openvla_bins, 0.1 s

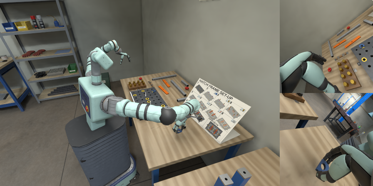R 273 260 937, 6 84 54, -91 27 -32, 31, tips 13 19 104, 18 62 105, 3 62 105. L -142 -302 1319, 5 84 54, -82 35 -46, 81, tips 13 10 103, 18 -89 104, 3 -90 105. Base. Camera 762, -5 -84 -54

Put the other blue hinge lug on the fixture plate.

124 117 141 129 149 141 51 128 128 128 128 128 128 128 128 128 128 128 128 128 128 128 255 128 128 128 128 128 128 128 128 128 128 128 128
